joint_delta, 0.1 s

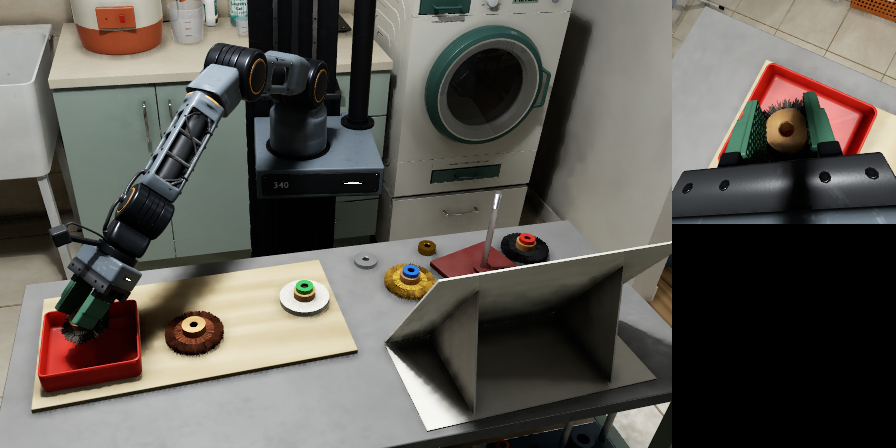R joints 28 60 57 -48 19 -122, 690 -394 108, 53 -56 -63, -73 -69 1, 36. Torso joints 524. Camera 1489 -114 814, -82 12 -57, 12 99 4

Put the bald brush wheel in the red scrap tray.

R499532483464491538464
